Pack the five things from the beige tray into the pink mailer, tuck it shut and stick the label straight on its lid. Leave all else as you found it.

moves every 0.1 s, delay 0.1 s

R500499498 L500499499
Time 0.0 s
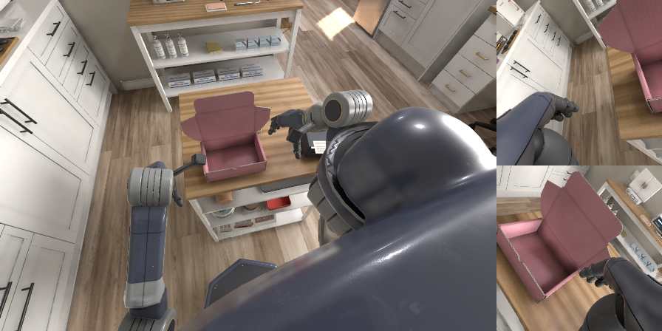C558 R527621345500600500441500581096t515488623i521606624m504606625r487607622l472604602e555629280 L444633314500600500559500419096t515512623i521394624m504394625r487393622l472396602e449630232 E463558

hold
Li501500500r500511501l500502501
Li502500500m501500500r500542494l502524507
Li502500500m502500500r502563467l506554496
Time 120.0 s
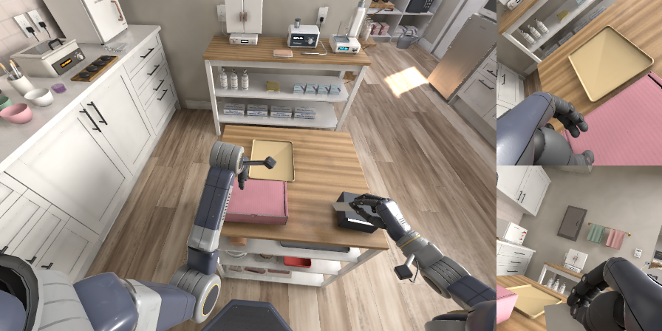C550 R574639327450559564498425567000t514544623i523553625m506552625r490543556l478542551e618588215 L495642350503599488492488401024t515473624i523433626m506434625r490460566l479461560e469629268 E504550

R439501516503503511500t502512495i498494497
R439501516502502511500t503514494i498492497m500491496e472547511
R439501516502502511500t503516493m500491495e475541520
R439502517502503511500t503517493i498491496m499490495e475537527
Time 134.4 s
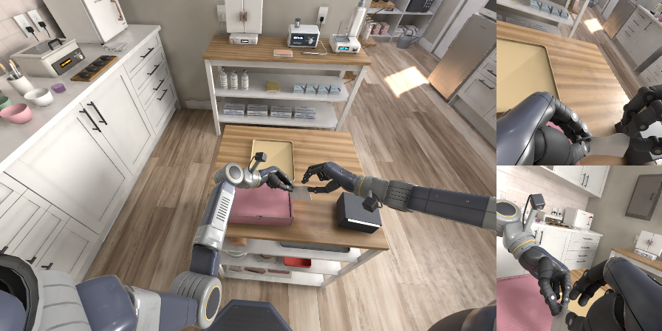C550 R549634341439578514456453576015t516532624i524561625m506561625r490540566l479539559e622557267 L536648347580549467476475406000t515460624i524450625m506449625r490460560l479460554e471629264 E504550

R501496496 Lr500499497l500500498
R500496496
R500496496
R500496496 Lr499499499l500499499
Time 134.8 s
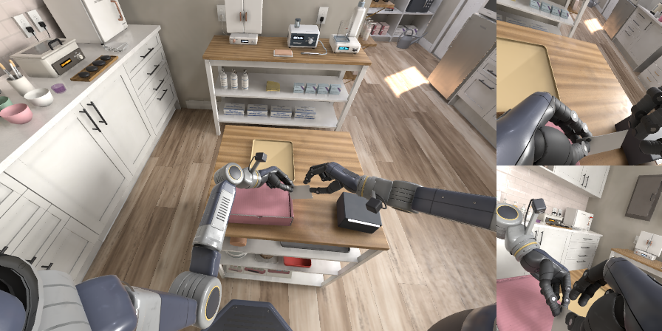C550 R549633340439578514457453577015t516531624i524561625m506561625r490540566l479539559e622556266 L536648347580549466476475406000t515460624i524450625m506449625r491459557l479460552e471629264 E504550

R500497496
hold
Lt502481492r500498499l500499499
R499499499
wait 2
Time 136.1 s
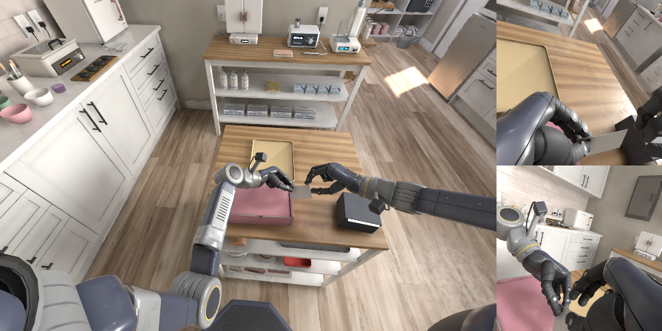C550 R550632339439578514457453577015t516531624i524561625m506561625r490540566l479539559e622555264 L536648347580549466476475406000t515460624i524450625m506449625r490457556l478458551e471629264 E504550

R498497499497503497500 L491494498508496501500t502484494i497509496m500508496
R497496499496506495500 L485491496513494501500
R497495499494508492500 L482489495517493502500t501485494m499507496
R497495499493509491500 L480489495519492502500i498508496
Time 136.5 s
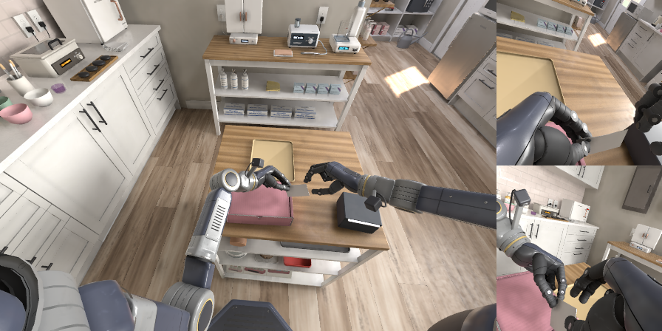C550 R550631339445582514459459582024t515527624i524566625m506566625r490540566l479539559e622552264 L531645347581554480483488402000t515460624i524450625m507449625r490457556l478458551e467632259 E504550

R496496500493510491500 L481492495519491502500i498508497
R493497501493510491500 L482496495518492501500t502485495
R490499502492510491500 L483498495517492501500
R486501503492510491500 L483500496517492502500
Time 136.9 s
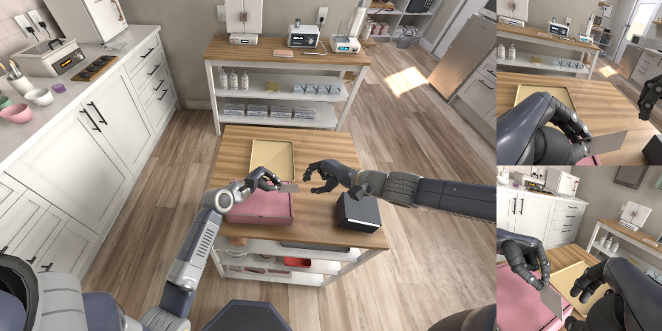C550 R548631340460591510469476592025t515527624i524566625m506566625r490540566l479539559e621547265 L523642347580559509497519402000t515460624i524450625m505449625r490457556l478458551e452635246 E504550

R484502503492510490500 L483500496518492502500
R483502503492510490500e493512520 L483500496518492501500
R483502503492511490500e488510526 L483500496517492501500
R484502504492511490500e483503531 L483501496517492502500
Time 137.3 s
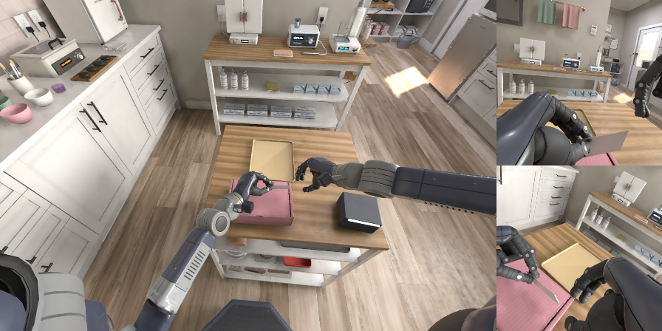C550 R542632341474597503481492598025t515527624i524566625m506566625r490540566l479539559e618551274 L515642346576556534508544410000t515460624i524450625m505449625r490457556l478458551e440635238 E504550

R484502504492510490500 L483503495518492502500
R483504504493510491500 L483505495518492501500m500506497
R481506504494509492500 L483506495517492501500
R479508505495507493500 L484508495516493501500
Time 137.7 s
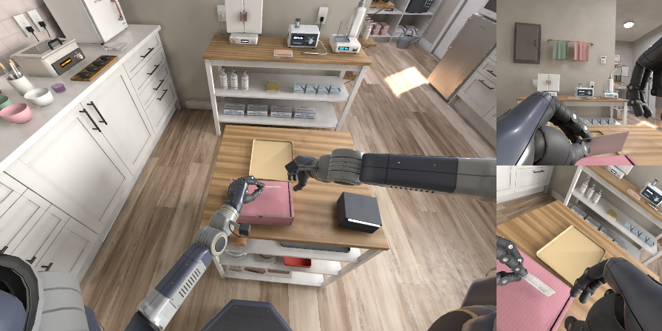C550 R535634343487599495496504600025t515527624i524566625m506566625r490540566l479539559e608551288 L508644345569546556516566426000t515460624i524450625m505449625r490457556l478458551e434633233 E504550

R477511505496505494500e470506530 L485511496514494501500e500499497
R476513505496504495500e471506527 L490516496510496501500
R478513505497504496500e472507523 L496519495505498500500
R482510504498504497500 L499518494
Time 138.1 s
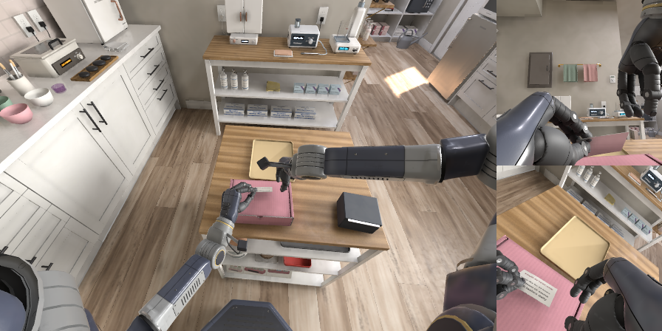C550 R525640346494599490503511599025t515527624i524566625m506566625r490540566l479539559e596554300 L503651344565537567520576438000t515460624i524450625m505449625r490457556l478458551e435633233 E504550

R487506502498503498500 L499515493
R493502501 L500510494
L500506495
L500503497
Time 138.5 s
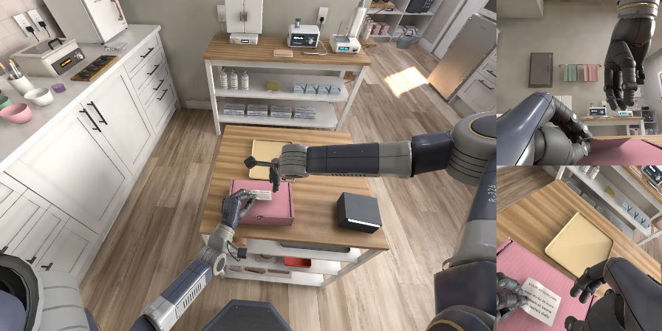C550 R522642346496599488506513599025t515527624i524566625m506566625r490540566l479539559e592556303 L503656342565537567520576438000t515460624i524450625m505449625r490457556l478458551e434633233 E504550

L500501499
hold
hold
hold
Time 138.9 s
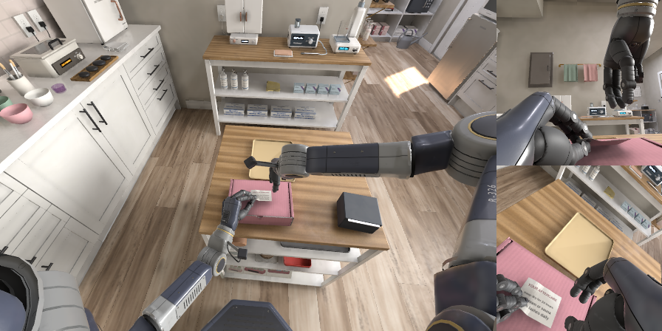C550 R522642347495599488506512599025t515527624i524566625m506566625r490540566l479539559e591556303 L503656342565537567520576438000t515460624i524450625m505449625r490457556l478458551e434633233 E504550

Lt501486495i497509496m500506497
hold
R501500499
hold
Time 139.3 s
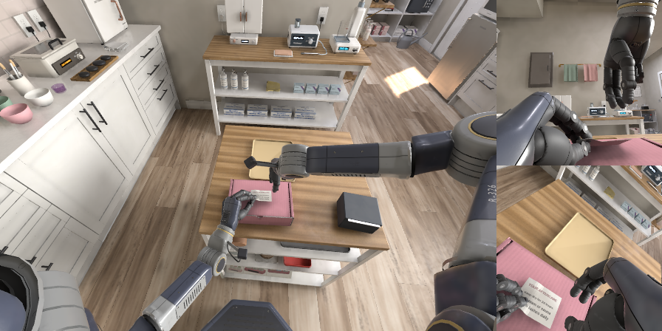C550 R522642347495599488506512599025t515527624i524566625m506566625r490540566l479539559e592556302 L503656342565537567520576438000t515460624i524451625m506449625r490457556l478458551e434633233 E504550

hold
R500499499
hold
R497502499
R492508499
R487515499
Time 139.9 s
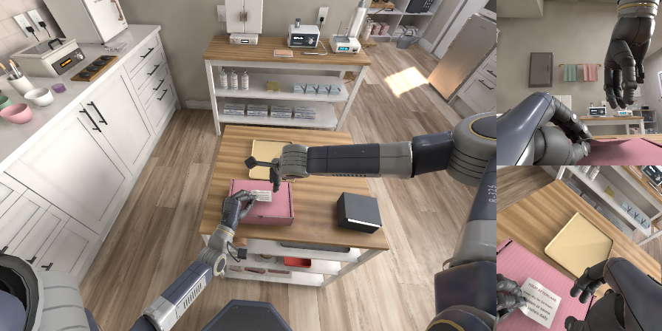C550 R521643347495599488506512599025t515527624i524566625m506566625r490540566l479539559e590557303 L503656342565537567520576438000t515460624i524451625m506449625r490457556l478458551e434633233 E504550

R483520499 L499500500500501500500
R483523498e482515509
R489522499
R494518499
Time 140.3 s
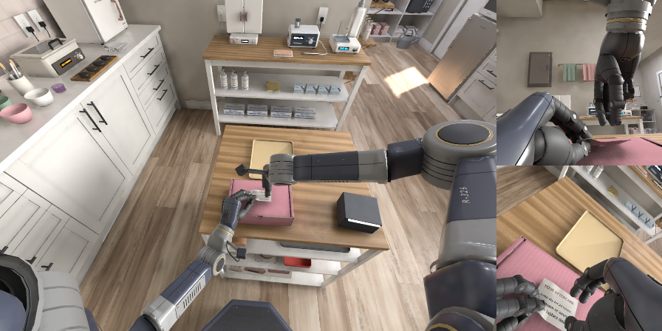C550 R515651346496599488506513599025t515527624i524566625m506566625r490540566l479539559e584564307 L503656342565537566519576438000t515460624i524451625m506449625r490457556l478458551e434633233 E504550

R498514499
R500511499
R501508499 L500498499
R500506499 L500496499
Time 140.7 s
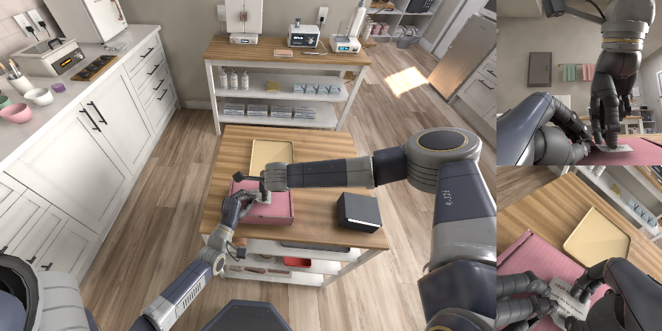C550 R514657347495599488506512599024t515527624i524565625m506566625r490540566l479539559e583568307 L503656342565537566519576438000t515460624i524451625m506449625r490457556l478458551e434633233 E504550

Ri500502501 L500496499
Ri500504501m501502501 L500497499t501492497i499504498m500503498
Lt501500500i500499500m500501500
Rt501501501i500505502m501503502 L499497499t500501500i500498500m500499500
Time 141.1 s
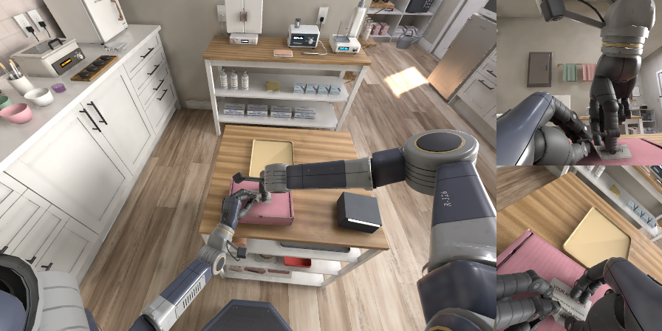C550 R514658347495599489506512599023t515526624i524564625m506565624r490540566l479539559e583568307 L503656343565538566519576438000t514461624i524451625m506449625r490457556l478458551e434633233 E504550

Ri500506502 Lt500502500i500497500m500497500
Rm500504502 Lt501503500i500496500m500495500
Ri500507501 Lt501507499i500490500m500491500r500501502l500501501
Ri501507501 Lt502508499i500490500m500492500r500504503l501503503
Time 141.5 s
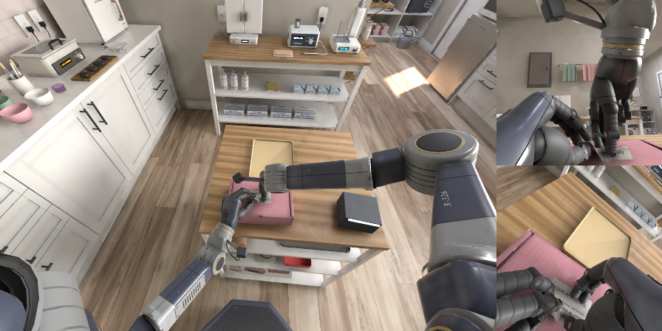C550 R514657347495599489506512599023t515527625i523564625m507565625r490540566l479539559e583568307 L503655343565537566519576438003t514465625i524448625m506446625r490457556l478458551e434633233 E504550

Ri501507501m500504502 Lt502506499i500492501r500501505l500501504
Rt500501499i501508501 Lr500501504l500501503
Rm500505502 Lr500499505l501501505
R502504498501500499500 Lt502500500
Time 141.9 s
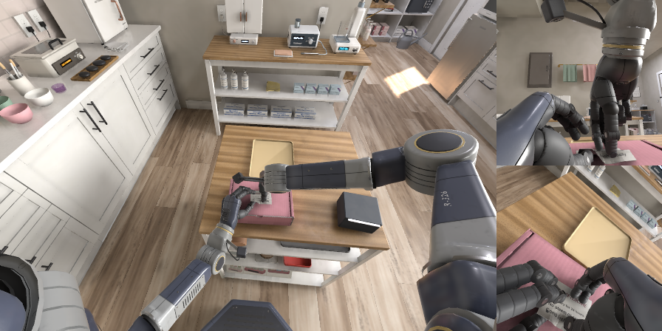C550 R514657347495599489506512599024t515527625i523566625m506566625r490540566l479539559e582568307 L503655343565537566519576438020t514473624i524437626m506438625r490459561l478460555e434633233 E504550

R502505497505500499500i501507502 Lr500500503l501500504
R502505496508500499500i502507502e498505500 Lt502499500r500500502l500500502
R502505496510500499500 Lt501498500
R501506497508501500500m500505502 Lr500501501
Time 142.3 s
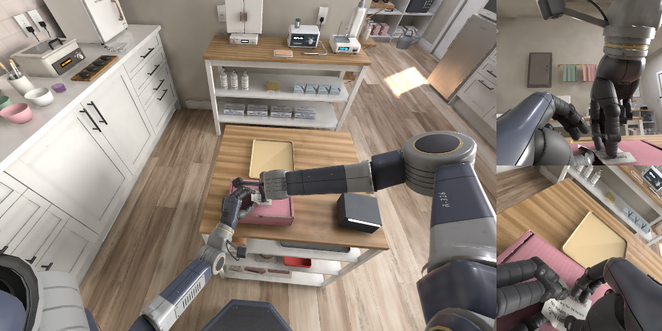C550 R514658347496600496506504600024t515527624i523567625m506567625r490540566l479539559e583569307 L503655343565537566519576438021t515473624i524437626m506438625r490459565l479461559e434633233 E504550

R501506498503501500500i501504501m500504502 Lt501497500
Ri500501500 Lt500497500
Rt500500501i500499500 Lt500496500
Ri499498500m500502502
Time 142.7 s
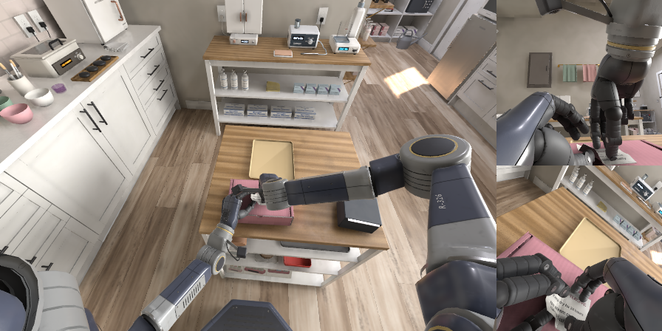C550 R514658346496600503506497600028t515527624i525572627m506568626r490540566l479539559e582571307 L503655343565537566519576438020t516472625i524437626m506438625r490460566l479461560e434633233 E504550

Ri499497499m500502501 L500500500
Ri499496499 Lt500496499
Ri500497499 L499499499
Ri500498500 L497499497
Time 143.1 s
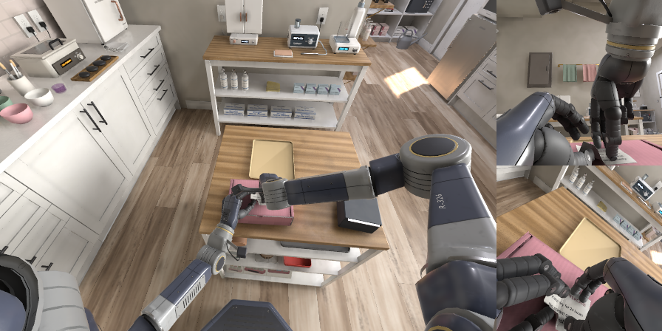C550 R514658346497600503506497600027t515526625i524569626m506568625r490540566l479539559e582570307 L503655343565537566519576438019t516471625i524437626m506438625r490460566l479461560e434633233 E504550

L495499496t499496499
L494498496
Rm501502501 L493498495
R500500499500500500500t500501499 L500499500
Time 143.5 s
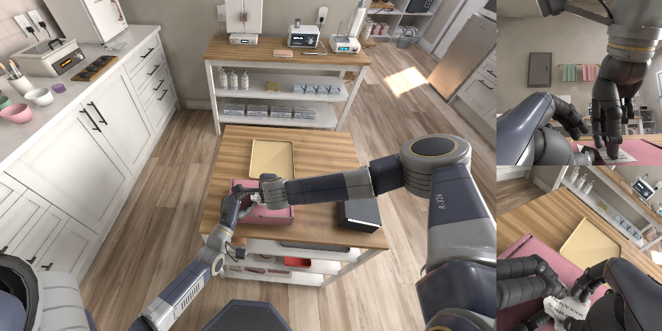C550 R513658346496600503506497600026t515526625i524567626m506567625r490540566l479539559e582570307 L502655342565537566519576438020t515472625i524437626m506438625r490460566l479461560e433632232 E504550

hold
R499500500m500502501 Lt500499500
Rm500501501 Lt500501500
Lt500502500
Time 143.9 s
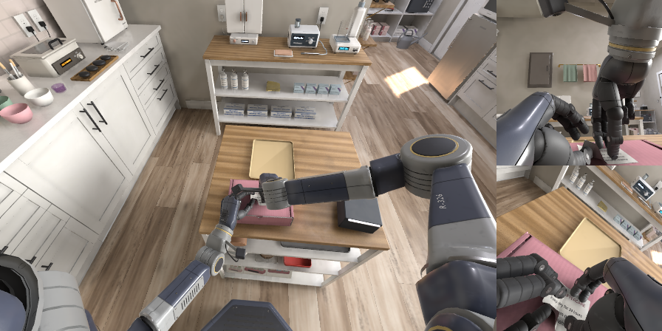C550 R514658346496600503506497600025t515527624i524567626m507567626r490540566l479539559e582570307 L502655342565537566519576438016t515468624i524437626m506438625r490460566l479461560e433633232 E504550

Rm500501501
R500501499
R500502499 L500500500
R500503499m499501500
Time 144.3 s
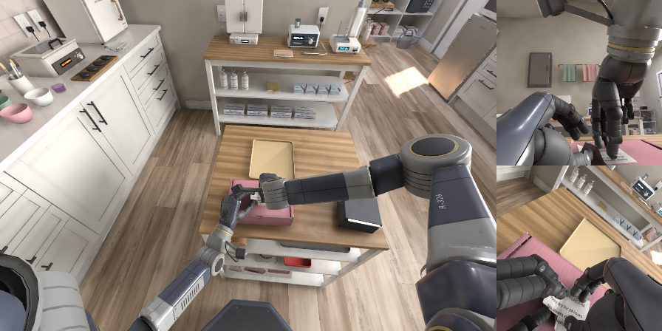C550 R514658346496600503506497600025t515527624i524567626m507567626r490540566l479539559e582571307 L502655342565537566519576438018t515470624i524437626m506438625r490460566l479461560e434633232 E504550

R500504498 L499499499
L498499497
R501504498 L495499494
Rm500501501 L492498491t500499500
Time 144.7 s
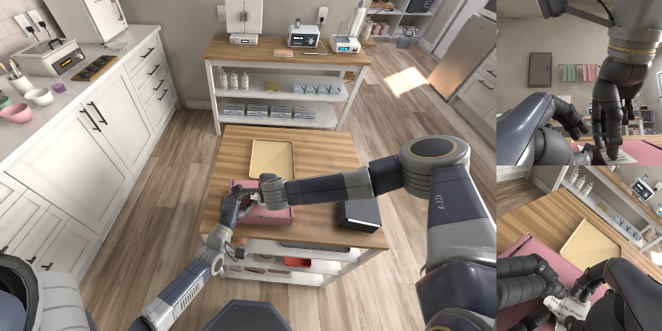C550 R513658347496600504506496600025t515527624i524567626m506567625r490540566l479539559e582571307 L502655341565537566519576438018t515470624i524437626m506438625r490460566l479461560e433632231 E504550

L491498491
Ri500499499 L490497492
Rt500499501 L489496494
L491496496
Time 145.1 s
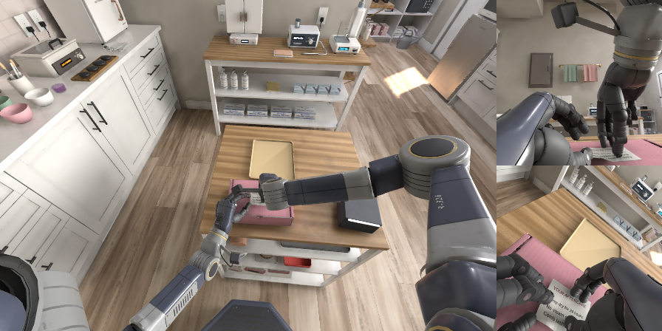C550 R514658347496600504506496600025t515527624i524567625m506567625r490540566l479539559e583571307 L498654338565537566519576438017t515469624i524437626m506438625r490460566l479461560e430631229 E504550

Rt500501500m500500501 L496498497
Rt500505499i500497500m500497499r500500498l500500499
Rt500506498m500496499r500500497l500500497
Rt500505499m500497499r500500497
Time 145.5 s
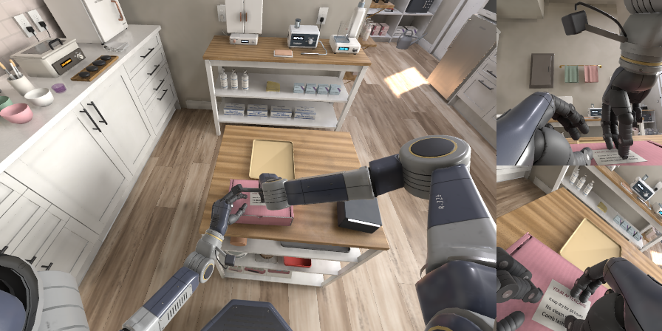C550 R514658347496600503506497600022t515528624i524564625m506566625r490540565l479539559e583571307 L496653337565537566519576438017t515469624i524437626m506438625r490460566l479461560e428630227 E504550

Rt500503500i500501500r500500497l500500497
Rt500499501m500501501r500500497
Rm500502501r500501498l500501499 L500500500
Rt500497501i500502501r500501500 L501501500
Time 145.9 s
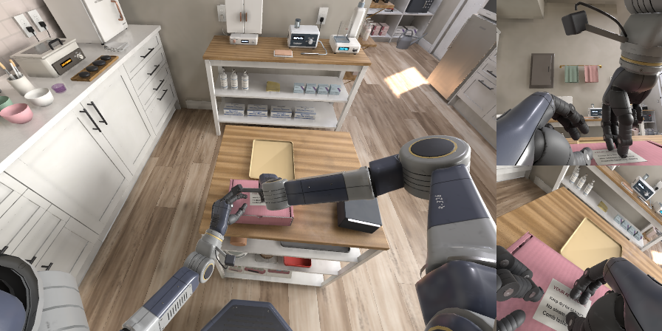C550 R514658346496600503506497600017t515532623i524564625m506564624r490540561l479539555e583571307 L496653337565537566519576438017t515469624i524437626m506438625r490460566l479461560e428630227 E504550

Rr500500501l500500501
Rt500496501r500500502l500499502
Rr500500502
R501503499r500500502 L499499500
R501497499m500502501l501500501 L496497498
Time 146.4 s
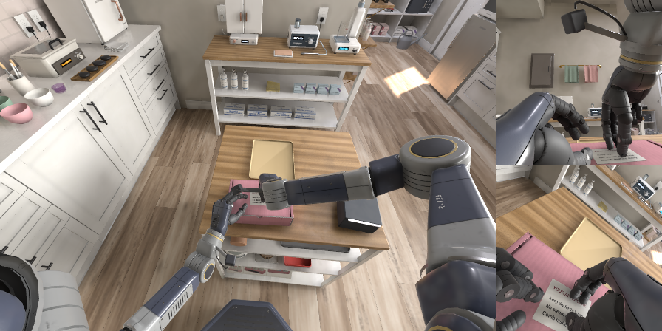C550 R514658346496600503506497600017t515532624i524564625m506564624r490541563l478539557e583571307 L496654337565537566519576438017t515469624i524437626m506438625r490460566l479461560e428630228 E504550

R500491499r500500501 L491495496
R493490496494500500500t500497500i500502500r500500502l500500502 L483491494
R485495492486500501500l500500502e488491506 L476487493
R486504493488500501500e489496505 L470484495
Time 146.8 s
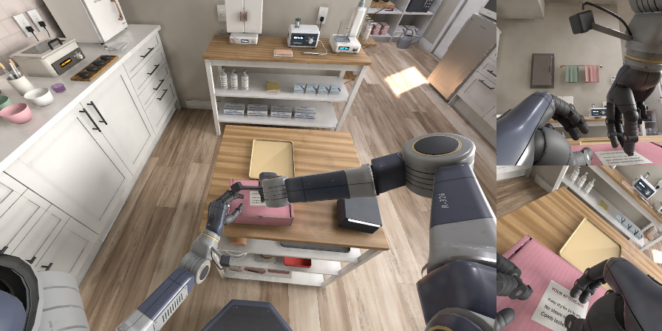C550 R511656345496600496506504600023t515528624i524566625m506566625r490541565l479539559e581568308 L490651336565538566519576438017t515469624i524437626m506438625r490460566l479461560e423627223 E504550

R494510497495500500500 L466481498t500503500i500497500m500497500
R500510498 L465480500t500511500i500489500m500488500
R501504498 L465481500t500519500i500482500m500481500
R501499498m501502501 L470485499t500524500i500477500m500476500
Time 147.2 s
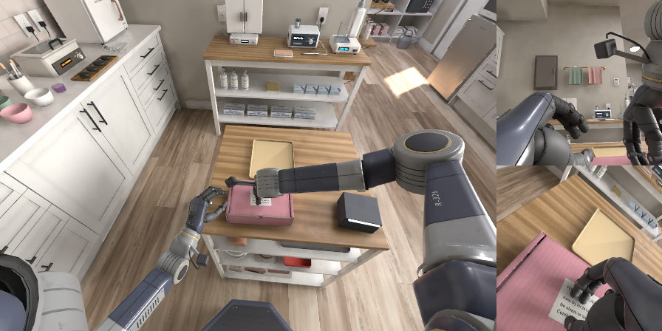C550 R509658344496599489506511599023t515527624i523565625m506565625r490541566l479539560e579569309 L476643335565537566519576438031t515476624i524430626m506430625r490460566l479461560e414622220 E504550

R501493497499500500500i500502501m501503501 L478490499t501523501i500475500m500475500
R497492491 L488494499501500500500t500524499i500476498m500476500
R492496483m500501500e495499502 Lt500517498i500485498
R492504485i500499500m500499500e494503502 Lt500509498
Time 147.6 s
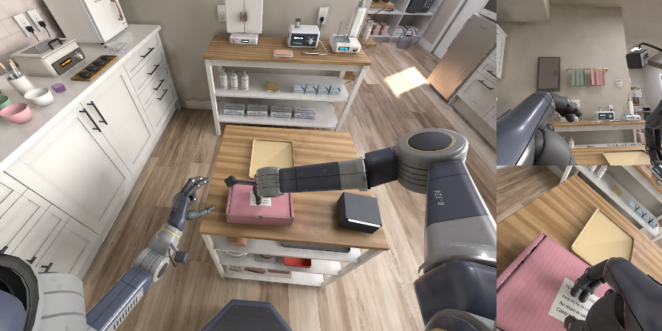C550 R508656341495599488506512599026t515527624i524568626m507568626r490541566l479539560e579568308 L467639335565537566519576438095t515507624i524398625m506398626r490460566l479461560e410619218 E504550

R497511493e495507501 L501500498500500500500
R500510499
R501505499
R501499498
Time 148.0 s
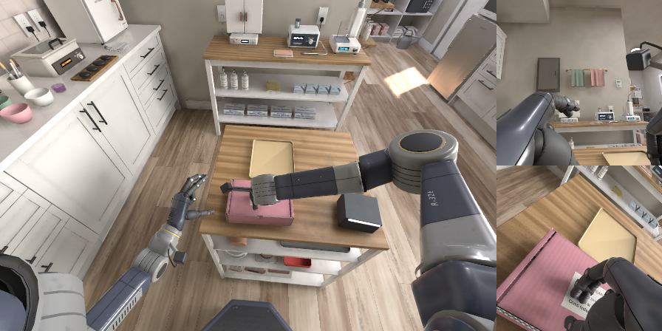C550 R506658339495599489506511599023t515527624i523565625m507565625r490541566l479539560e577570309 L467639335566537566519576438096t515512623i524394624m506394625r490460566l479461560e410619219 E504550

R501493498i501503501m500503501 L500500500
R497491508
R492495519m499500500
R492503517i500500499e490502503
